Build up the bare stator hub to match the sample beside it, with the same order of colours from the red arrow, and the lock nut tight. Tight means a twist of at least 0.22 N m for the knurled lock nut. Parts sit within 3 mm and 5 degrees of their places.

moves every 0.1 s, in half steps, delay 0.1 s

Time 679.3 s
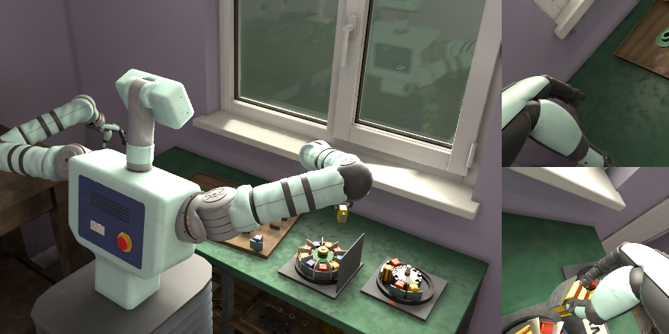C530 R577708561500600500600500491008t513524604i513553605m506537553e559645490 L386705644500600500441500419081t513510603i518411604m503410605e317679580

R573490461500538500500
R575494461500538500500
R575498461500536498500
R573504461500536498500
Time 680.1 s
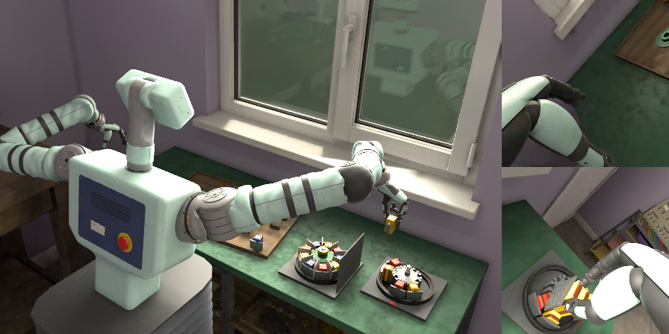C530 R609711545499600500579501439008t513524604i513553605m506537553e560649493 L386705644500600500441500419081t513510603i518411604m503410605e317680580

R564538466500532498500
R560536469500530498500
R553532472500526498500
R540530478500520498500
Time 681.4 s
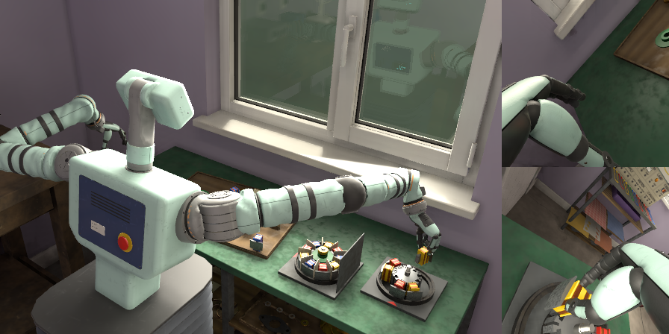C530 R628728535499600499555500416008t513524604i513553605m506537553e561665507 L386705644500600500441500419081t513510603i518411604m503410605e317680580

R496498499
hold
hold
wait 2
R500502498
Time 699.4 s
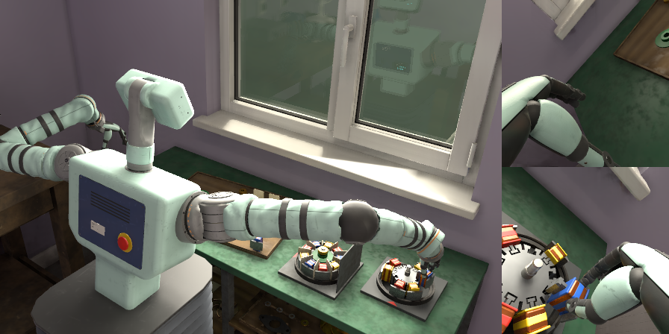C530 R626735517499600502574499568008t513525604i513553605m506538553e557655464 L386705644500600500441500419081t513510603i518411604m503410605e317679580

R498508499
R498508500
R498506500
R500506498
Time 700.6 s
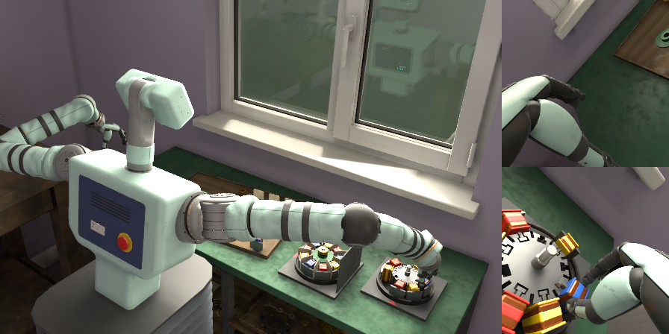C530 R626742517499600502574499568008t513525604i513553605m506538553e559658466 L386705644500600500441500419081t513510603i518411604m503410605e317679580

R498504499
hold
hold
Rt502519493i503481493
Rt501507498i501493498
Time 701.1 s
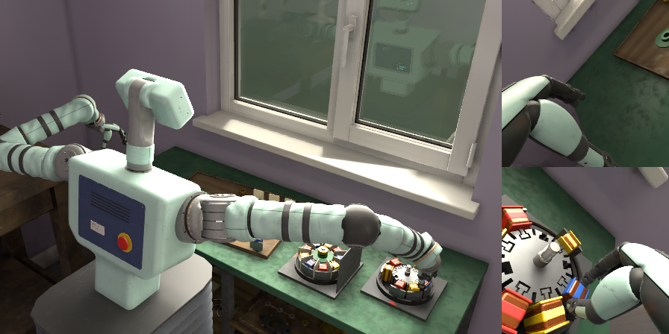C530 R626743517499600502574499568009t513524604i513554605m506538553e559659466 L386705644500600500441500419081t513510603i518411604m503410605e317679580

Rt500499500i500501500
Rt500499500i500501500
Rt500498500i500502500
R498494499
R498478499
R500460498
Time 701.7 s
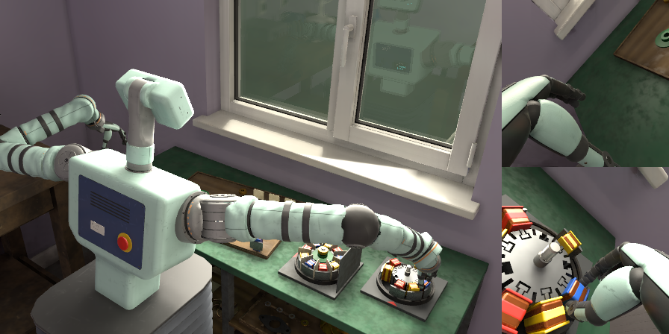C530 R625742517499600502574499568013t512522604i513557605m506538553e558658466 L386705644500600500441500419081t513510603i518411604m503410605e317679580

R500446498t500499500m500500501
R498440500m500499505
R498440499m500499506
R498444499m500499506
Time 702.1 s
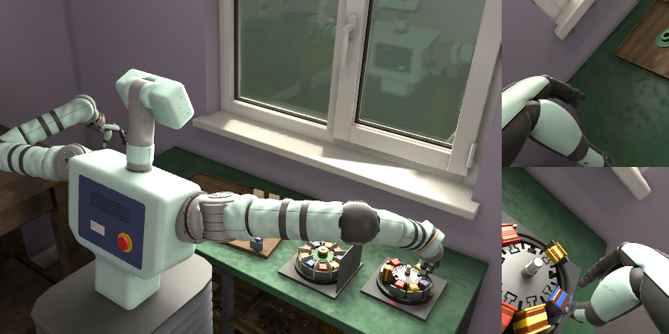C530 R626731517500600502573499568013t512521604i513557605m506537556e556653462 L386705644500600500441500419081t513510603i518411604m503410605e317679580

R498464499i500501500
Rm499501503
R500496500m499500502
hold
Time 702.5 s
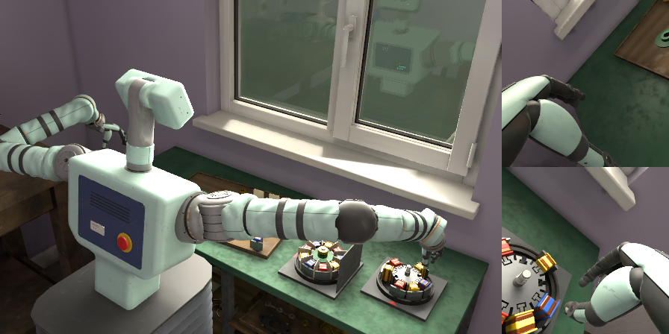C530 R626725517499600502574499568013t512521604i513558605m505536561e555652461 L386705644500600500441500419081t513510603i518411604m503410605e317679581

Rm500500501 B500499500
B500491501
B499478502
B498469502
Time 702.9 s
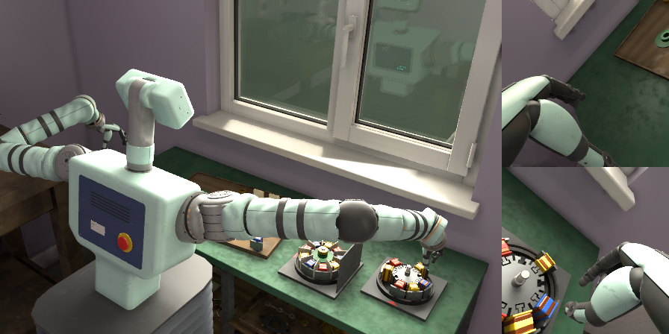C530 R627724517500600502573499568013t512521604i513558605m505536562e559652458 L387706643500600499442500419081t513510603i518411604m503410605e320679577

B498471502
B499484501
hold
hold
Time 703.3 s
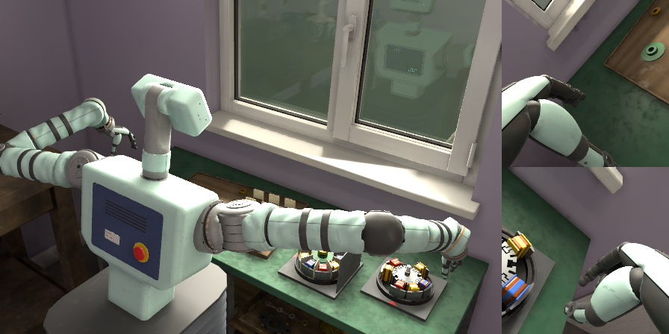C530 R637727509498600503573499568013t512521604i513558605m505536562e565652453 L397704634499600501442500419081t513510603i518411604m503410605e326680572

hold
hold
hold
hold
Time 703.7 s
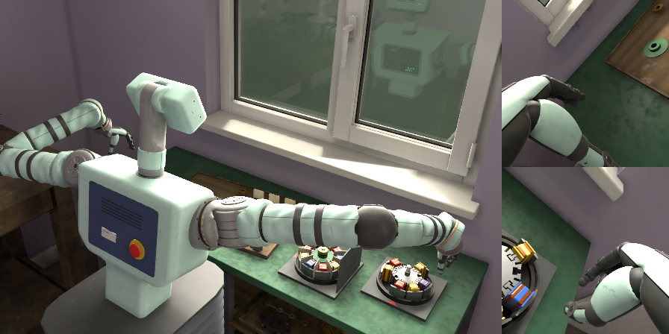C530 R634725511500600502573499568013t512521604i513558605m505536562e565652454 L394706637500600500442500419081t513510603i518411604m503410605e326679572

hold
hold
R494474501
R498454499t500496500i500504500
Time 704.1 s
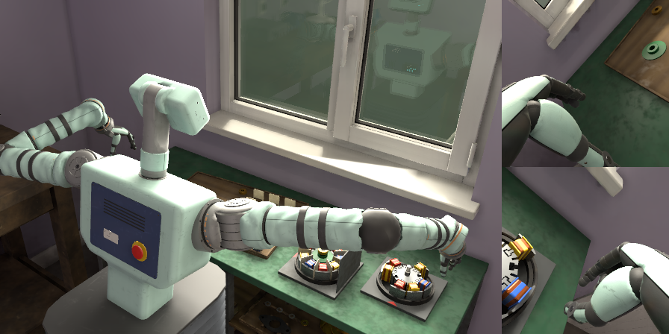C530 R635725511499600502573499568013t512521604i513558605m505536562e565652453 L395705636500600500442500419081t513510603i518411604m503410605e326679572

R500440498
R500428498
R500422498
R498426499
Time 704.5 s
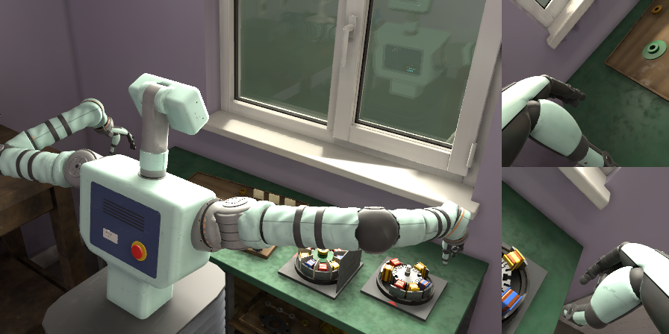C530 R635711511499600502573499568019t512517604i513562605m505536562e562649450 L395705636500600500442500419081t513510603i518411604m503410605e326679572

R498452499
hold
hold
hold
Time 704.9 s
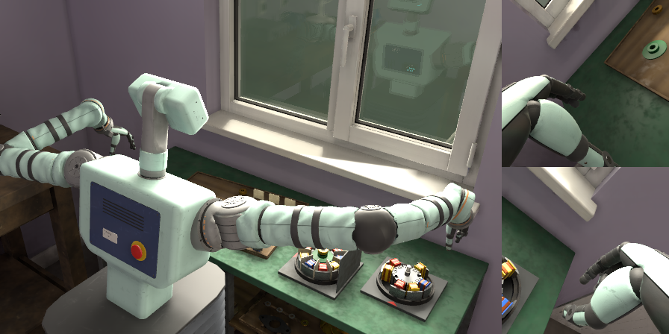C530 R635703511499600502573499568019t512517604i513562605m505536562e562648449 L395705636500600500442500419081t513510603i518411604m503410605e326679572

hold
R496496501
R488498517498494500500
R462502561495478503500
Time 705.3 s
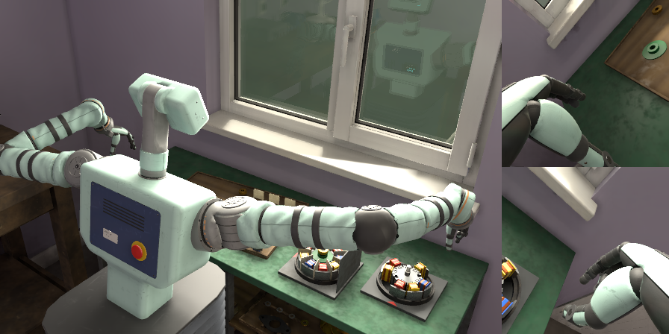C530 R635704511499600502573499569019t512517604i513562605m505536562e562648450 L395705636500600500442500419081t513510603i518411604m503410605e326679572

R420510619490456509500
R370518664484434512500
R316526688483416513500e535524592
R266530684483400515500e534542605
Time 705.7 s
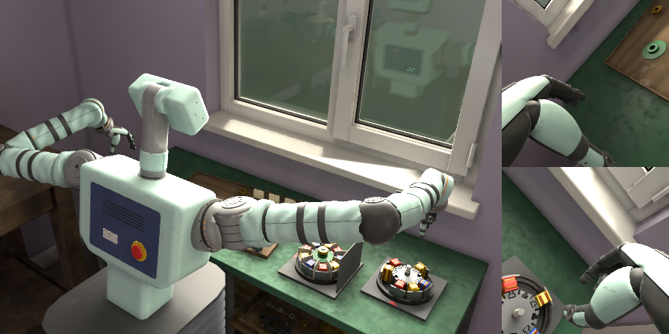C530 R613707540494599491541511591019t512517604i513562605m505536562e568650465 L395705636500600500442500419081t513510603i518411604m503410605e326679572

R227528655487390516500e527560615
R214514610494386516500e518578615
R225498564503388514500e506592608
R257482526514396513500e495598594
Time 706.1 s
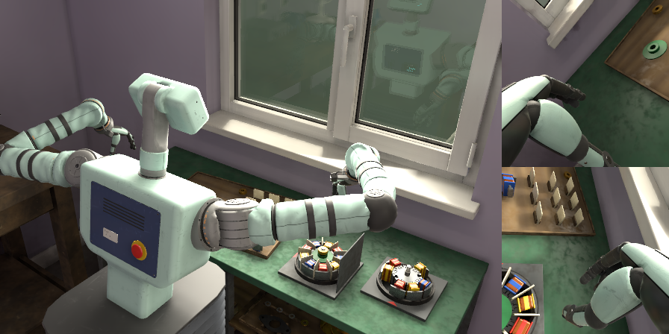C530 R555712569499598478460519590019t512517604i513562605m505536562e572666489 L395706637500600500442500419081t513510603i518411604m503410605e326679572

R302468498519410512500e485596580
R352464483523428511500e480588561
R398466480523448509500e480572542
R440474484516466506500e484550527
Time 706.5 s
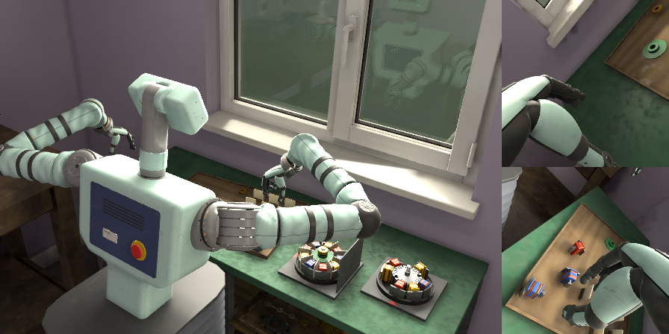C530 R516706570502600494414505551019t512517604i513562605m505536562e569683502 L395706637500600500442500419081t513510603i518411604m503410605e326679572

R473486490509484504500e491528513
hold
R499498496
hold
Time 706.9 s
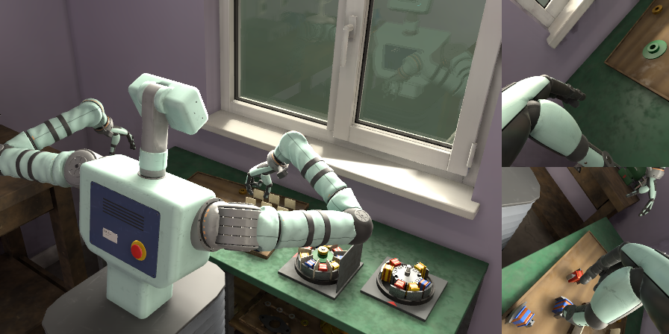C530 R510704569501600500409500542019t512517604i513562605m505536562e567686504 L395706637500600500442500419081t513510603i518411604m503410605e326679572

hold
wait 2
R503498495
hold
hold
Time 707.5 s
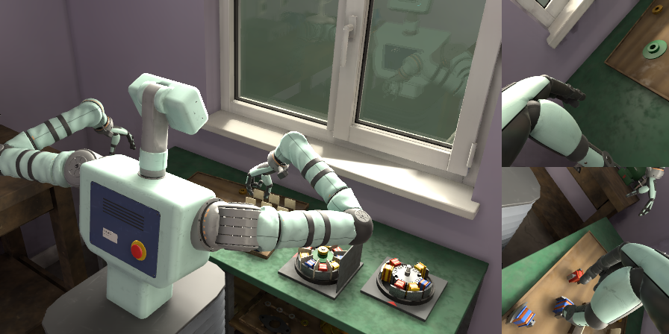C530 R510704568500600500409500542019t512517604i513562605m505536562e568686503 L395706637500600500442500419081t513510603i518411604m503410605e326679572

hold
R500526498
R500556498
R501566496
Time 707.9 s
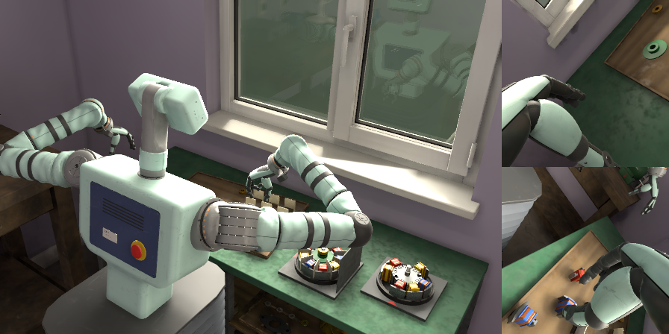C530 R510710569500600500409500542019t512517604i513562605m505536562e567691502 L395706637500600500442500419081t513510603i518411604m503410605e326679572

R501564496500498502500
R499564496
R500564498
R500564498e482550486
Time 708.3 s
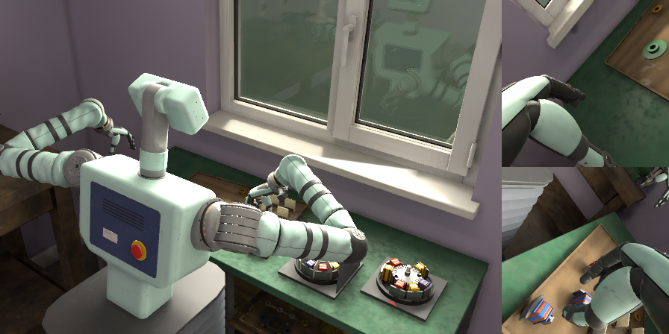C530 R510725568499600500409499541019t512517604i513562605m505536562e564701499 L395705637500600500442500419081t513510603i518411604m503410605e326679572

R499560496
R501536496
R501510498
hold
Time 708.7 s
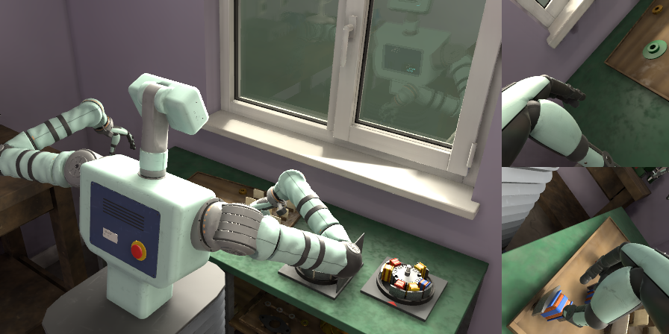C530 R510734568499600500409500541019t512517604i513562605m505536562e562707497 L395705637500600500442500419081t513510603i518411604m503410605e326679572

hold
R500516498
R501534498
R501536498
R501530498t501501500i500498500
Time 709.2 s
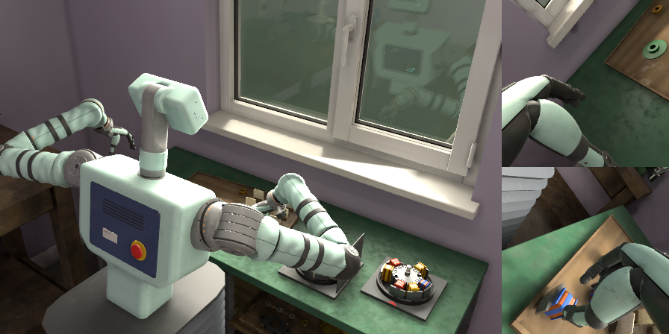C530 R510739568499600500409500541019t512517604i513562605m505536562e560710496 L395706637500600500442500419081t513510603i518411604m503410605e326679572

R499522496t501506499i501494499
R500512498t500502500i500499500
R500504498t500503500i500496500
Rt500502501
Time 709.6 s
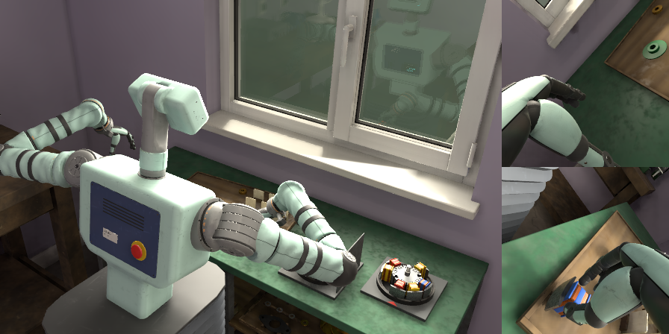C530 R510744568500600500409500541015t513520604i513559605m505536562e559712495 L395706637500600500442500419081t513510603i518411604m503410605e326679572

hold
R501498498t500503500i500496500
Rt500505500i500496500
Rt500499500i500496500
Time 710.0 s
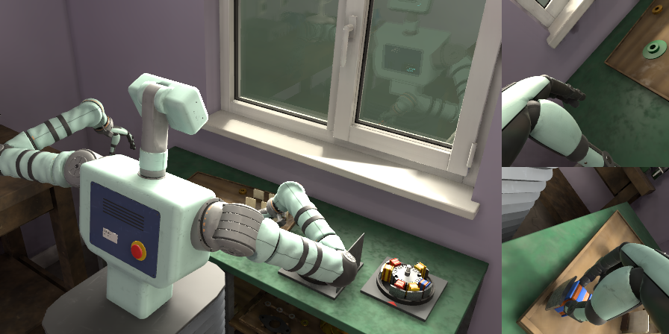C530 R510744568500600500409500541011t513522605i513556605m505536562e559712495 L395706637500600500442500419081t513510603i518411604m503410605e326679572

Rt500506499i500495499
Rt501516495i502485495m500500498
R500496498t503526490i504477490m500500497
R500482498t502526489i504476489
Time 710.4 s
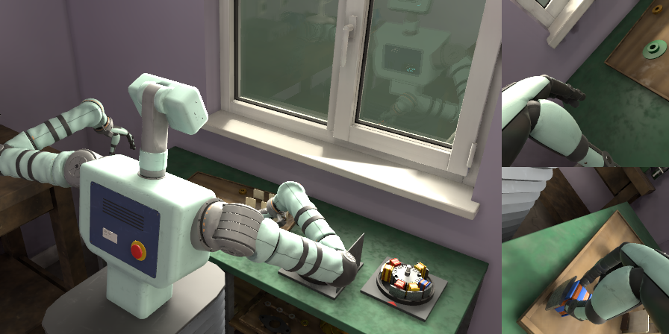C530 R510744568500600500409500541008t513524604i513554605m505537561e559712495 L395706637500600500442500419081t513510603i518411604m503410605e326679572

R500464498t503526489i505475489m500500497
R501442498
R503426495t503525490m500500497e518462514
R516426490500504500500
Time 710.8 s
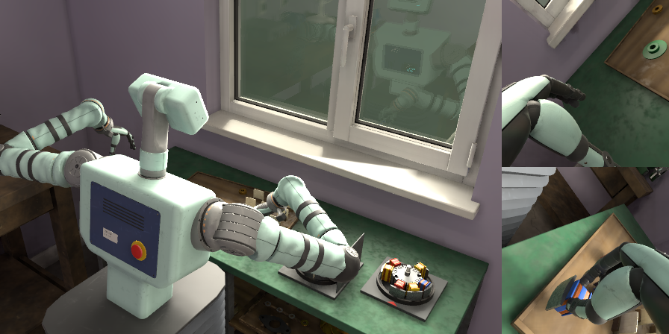C530 R511735568500600500409500541007t513525604i513554605m505537558e562706497 L395706637500600500442500419081t513510603i518411604m503410605e326679572

R534432481500510500500
R557446471500516500500m500500498
R575464463500522500500
R586482456500524500500
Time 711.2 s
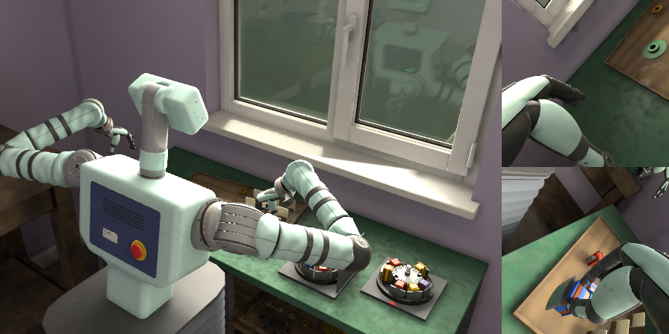C530 R520722564500600500413500550007t513525604i513554605m505537555e568696487 L395706637500600500442500419081t513510603i518411604m503410605e326679572

R591492453500526500500m500501498e507480414
R595494452500528500500e502480415
R595488452498528500500
R590472455498526499500
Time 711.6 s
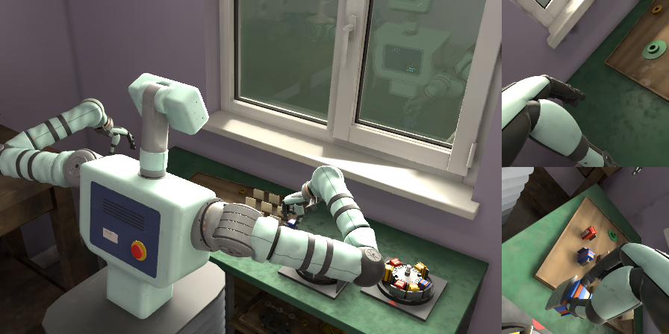C530 R540720554500600501425499566008t513525604i513554605m505538553e569691468 L395705636500600500442500419081t513510603i518411604m503410605e326679572

R586456458500524498500
R584450458500524498500
R584450458500524500500
R586460456498524500500
